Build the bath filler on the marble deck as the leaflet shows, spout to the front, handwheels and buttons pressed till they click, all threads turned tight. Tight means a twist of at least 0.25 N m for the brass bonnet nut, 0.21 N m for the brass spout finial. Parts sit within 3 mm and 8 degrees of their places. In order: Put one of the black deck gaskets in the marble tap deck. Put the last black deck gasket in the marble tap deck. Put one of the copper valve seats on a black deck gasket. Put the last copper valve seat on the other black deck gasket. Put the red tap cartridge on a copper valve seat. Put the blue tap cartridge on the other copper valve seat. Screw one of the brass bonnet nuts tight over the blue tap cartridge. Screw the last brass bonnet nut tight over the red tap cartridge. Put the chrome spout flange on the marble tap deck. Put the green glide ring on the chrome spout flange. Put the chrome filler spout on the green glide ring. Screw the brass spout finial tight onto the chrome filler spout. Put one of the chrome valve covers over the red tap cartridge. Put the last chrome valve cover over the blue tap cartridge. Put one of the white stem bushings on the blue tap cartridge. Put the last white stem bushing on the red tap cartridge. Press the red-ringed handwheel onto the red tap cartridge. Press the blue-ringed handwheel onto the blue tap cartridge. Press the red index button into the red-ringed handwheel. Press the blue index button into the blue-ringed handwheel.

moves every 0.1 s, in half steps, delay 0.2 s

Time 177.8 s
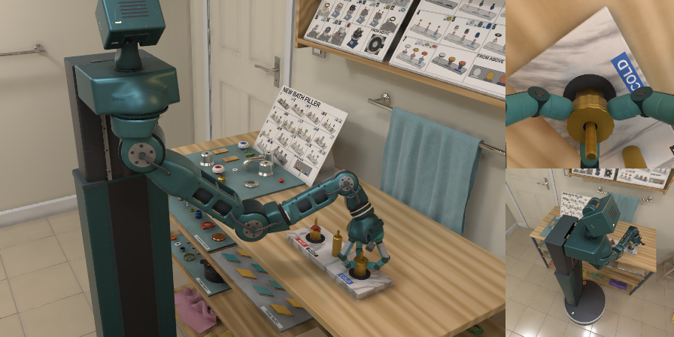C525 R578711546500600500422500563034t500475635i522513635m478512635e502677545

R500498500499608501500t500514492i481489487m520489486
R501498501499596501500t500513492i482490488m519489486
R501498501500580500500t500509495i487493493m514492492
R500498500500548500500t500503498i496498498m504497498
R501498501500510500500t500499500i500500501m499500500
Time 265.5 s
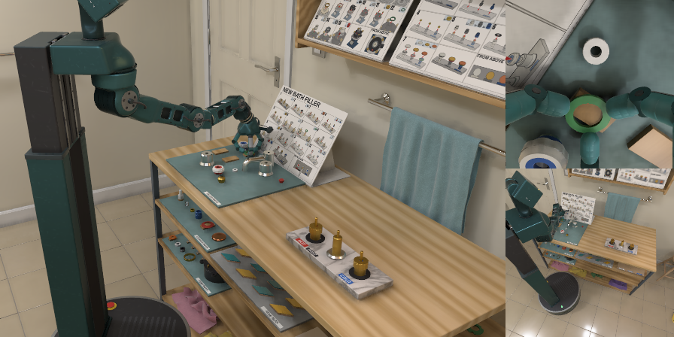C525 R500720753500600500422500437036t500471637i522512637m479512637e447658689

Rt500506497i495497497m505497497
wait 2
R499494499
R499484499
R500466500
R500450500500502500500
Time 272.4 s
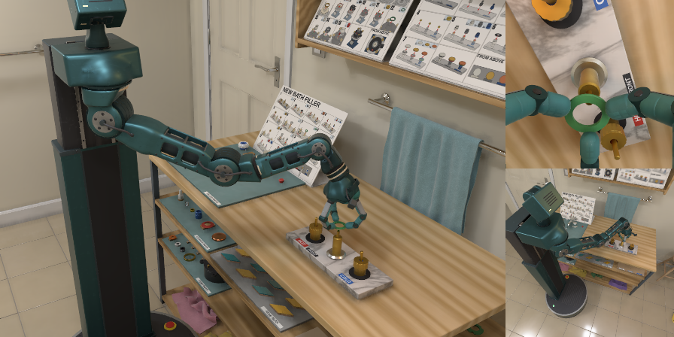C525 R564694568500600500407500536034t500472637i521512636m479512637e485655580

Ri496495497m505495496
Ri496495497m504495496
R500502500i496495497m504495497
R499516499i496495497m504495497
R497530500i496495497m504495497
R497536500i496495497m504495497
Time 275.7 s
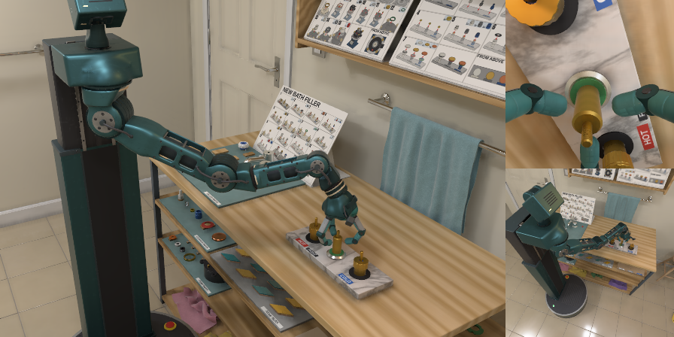C525 R564704568500600500407500537045t500469636i527515636m474515637e483659580

R500464500
R500484500
hold
hold
hold
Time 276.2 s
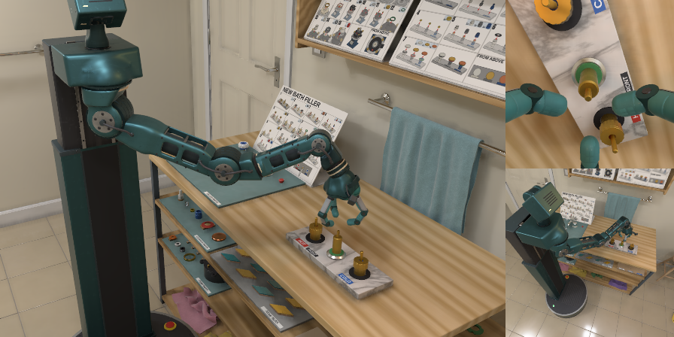C525 R564691568500600500407500537045t500469636i527515636m474515637e485654580

B500500505
B500500513
B500500524
R500500503 B500500534
B500500543
B500500551
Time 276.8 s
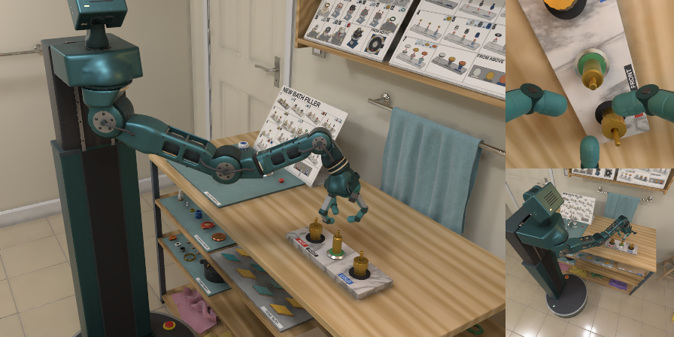C525 R565691573500600500406500533045t500469636i527515636m474515637e486654583

R499500501 B500500559
B500500566
R500500503 B500500572
B500500576
B500500581
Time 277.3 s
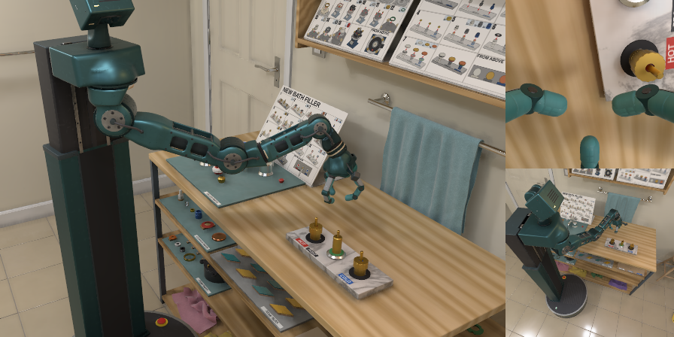C525 R568691606500600500401500515045t500469636i527515636m474515637e488654600

B500500583
R499498501 B500500585
B500500586
B500500586
B500500583
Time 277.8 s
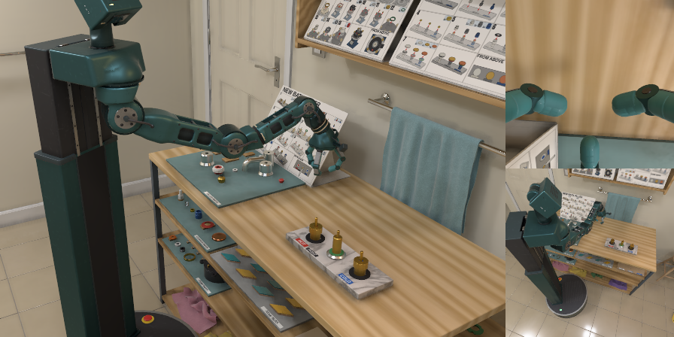C525 R560691655500600500401500486045t500469636i527515636m474515637e485654627

B500500580
B500500575
B500500570
R501500499 B500500564
B500500557
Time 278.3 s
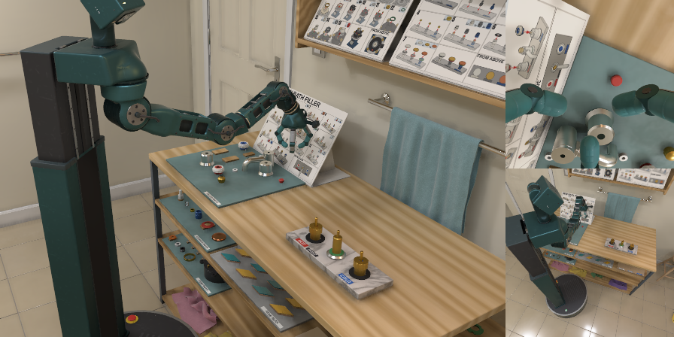C525 R538691701500600500409500458045t500469636i527515636m474515637e475654652

B500500549
R500500497 B500500539
R502500496 B500500530
B500500521
B500500511
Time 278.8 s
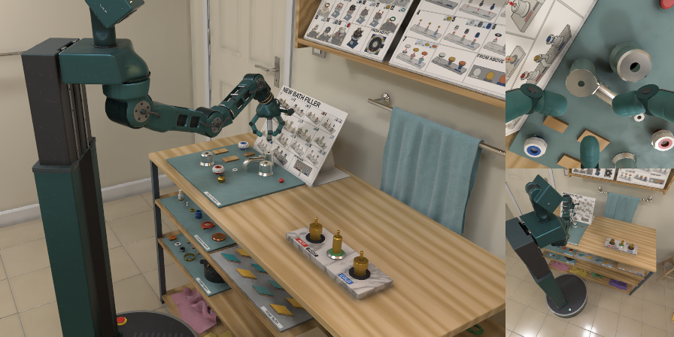C525 R516691727500600500419500441045t500469636i527515636m474515637e464654667

R503500497
hold
hold
hold
hold
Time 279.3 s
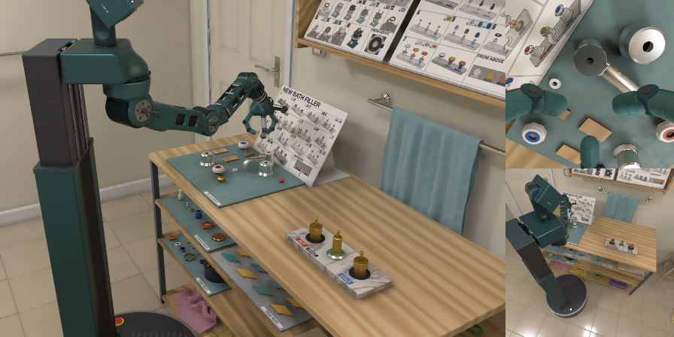C525 R512691731500600500422500438045t500469636i527515636m474515637e462654669

R510512496
R523526492
R534544487
R539554485500498500500
R527550488
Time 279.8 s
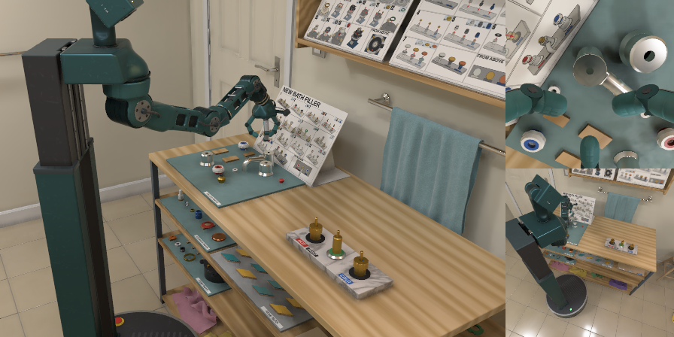C525 R515695730500600500422500438045t500469636i527515636m474515637e463654668

R513534496
R503516500
R500504500
hold
hold
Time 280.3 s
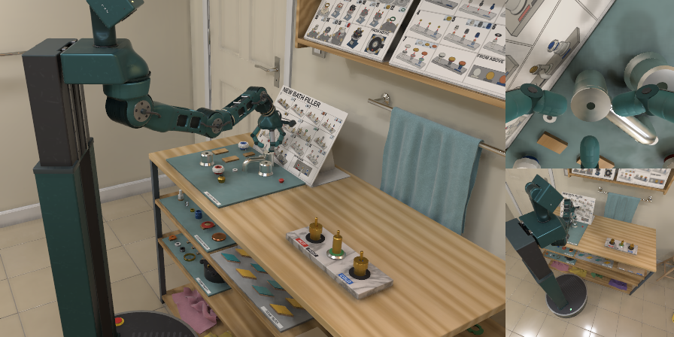C525 R520704728500600500422500437045t500469636i527515636m474515637e465654666

R500512500500498500500
R499526501500496500500
R499536499500496500500
R500534500
R500528500
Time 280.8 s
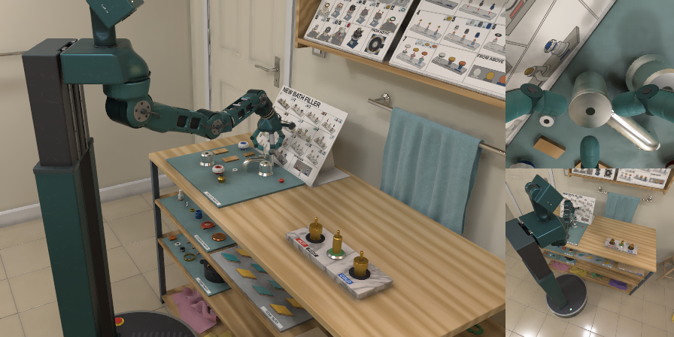C525 R520707728500600500423500436045t500469636i527515636m474515637e465655666

R500518500
hold
hold
R500500500t500501500i498499500m503498500
Rt500507500i496498500m505497500
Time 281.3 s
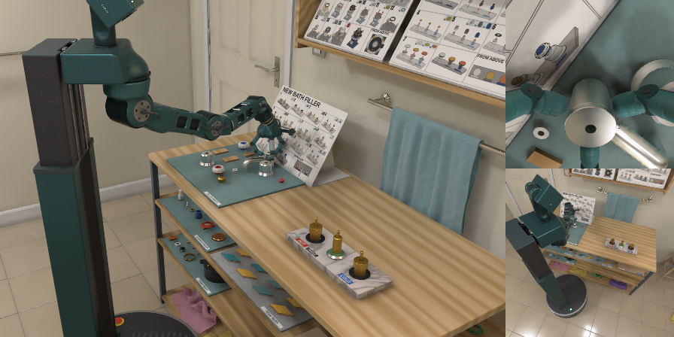C525 R520712728500600500423500436045t500469636i527515636m474515637e465656665

Rt500509500
Rt500505500i496498500m505497500
Rt500501498i495497497m505497497
Rt500508494i486492491m514492490
Rt500515490i478487484m522488483
Rt500517489i477487482m523487481
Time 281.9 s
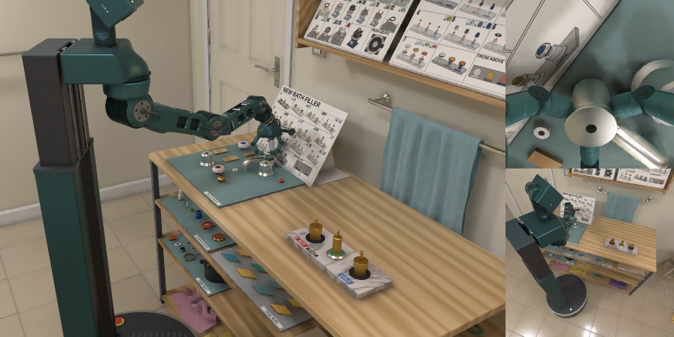C525 R520712728500600500423500436037t500474637i524514637m477513637e465656665

Ri477487483m523487482
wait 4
R500496500
hold
hold
hold
R499482499
R499462499
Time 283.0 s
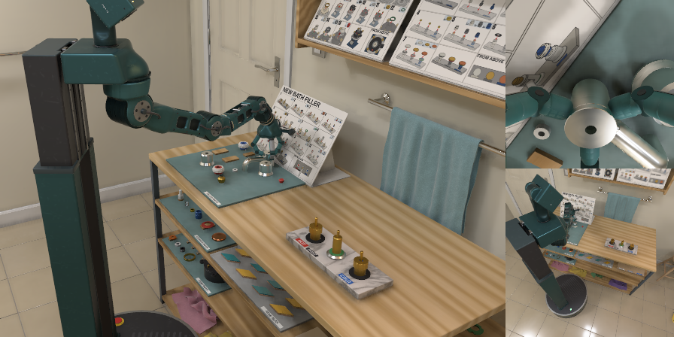C525 R520713728500600500423500436035t500474636i523513636m478513636e465657665

R499432499
R494410500
R472402502500498500500
R443412504499494501500
R414444505499492501500
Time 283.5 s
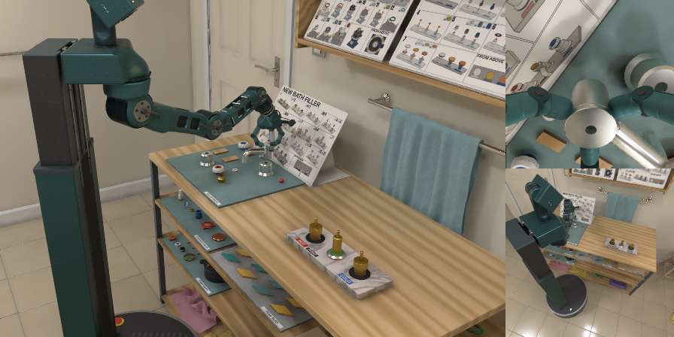C525 R519701728501600500423501436035t500474636i523513636m478513636e465655666

R392472506499490501500
R380492507497490503500
R381492508499488501500
R380492507499486501500
R380494507499482501500
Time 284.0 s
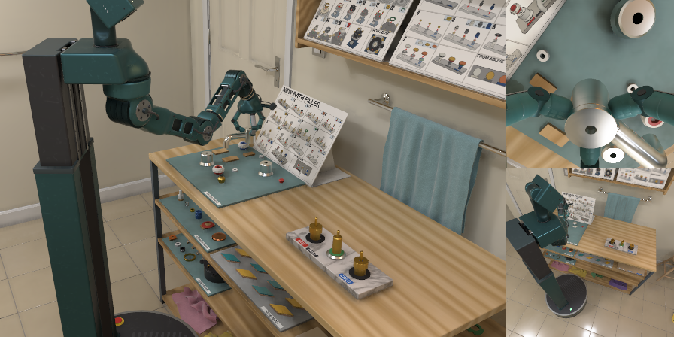C525 R498688730501600501428501431035t500474636i523513636m478513636e455663668

R378494508497480503500
R380494507497478503500
R381494508499478501500
R382494507499478501500
R385492507499480501500
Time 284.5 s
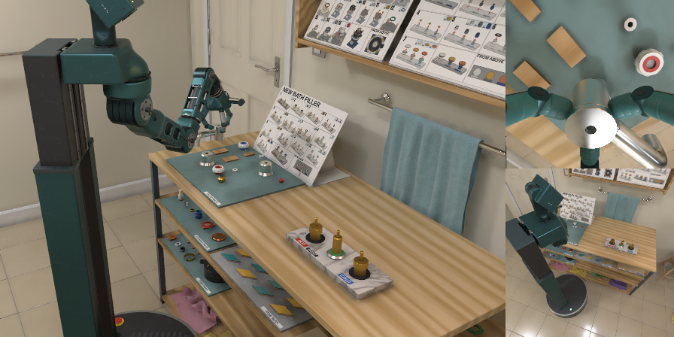C525 R467686732501600501440501420035t500474636i523513636m478513636e439671670

R388492507499480501500
R394492507499480501500
R405492505500482503500
R431494503500488503500
R458496502499492501500
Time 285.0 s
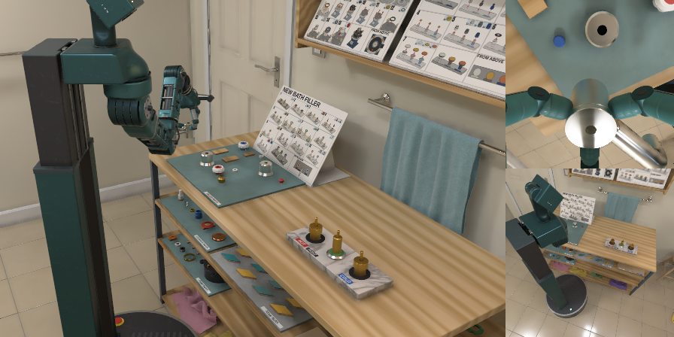C525 R438685734501600501456501410035t500474636i523513636m478513636e424674671

R482498501
hold
hold
hold
R500496500499500501500
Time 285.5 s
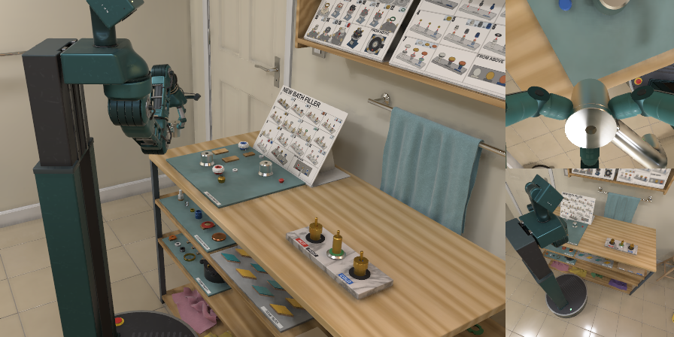C525 R428684734501600500462501408035t500474636i523513636m478513636e418674672

B500500498
B500500492
B500500482
R501498499 B500500471
R503498497 B500500462
B500500453
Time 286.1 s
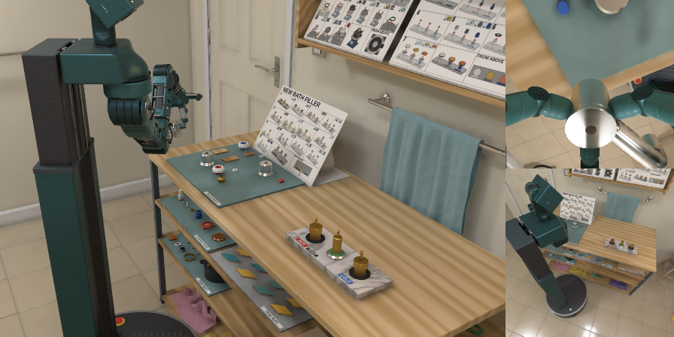C525 R430684734500600500460500409035t500474636i523513636m478513636e420674671

B500500445
R501498499 B500500437
B500500431
B500500425
B500500421
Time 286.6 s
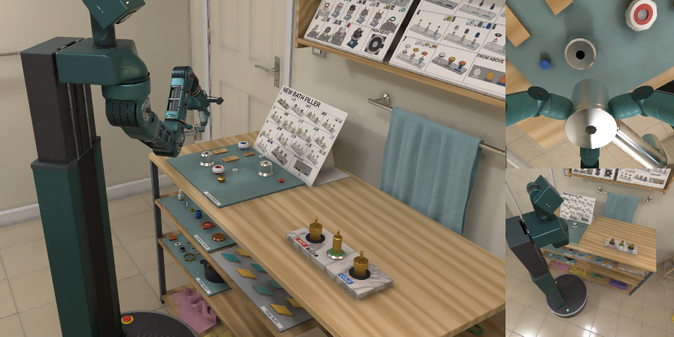C525 R453684726500600500444500417035t500474636i523513636m478513636e432674666

B500500418
B500500416
R500496497 B500500414
R500496497500502500500 B500500414
B500500415
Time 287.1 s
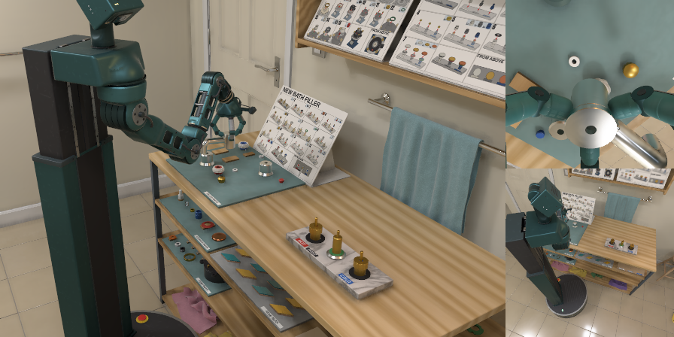C525 R485684705500600500423500436035t500474636i523513636m478513636e448674653

B500500418
B500500422
B500500426
R499498501 B500500432
B500500439
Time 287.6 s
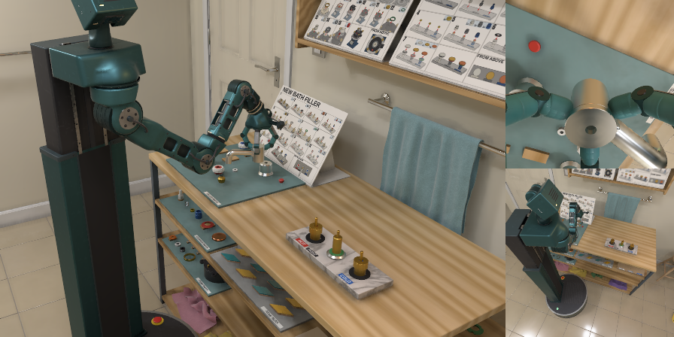C525 R510684674500600500407500462035t500474636i523513636m478513636e460674636

B500500447
B500500455
R499498501 B500500464
B500500473
R499498501 B500500483
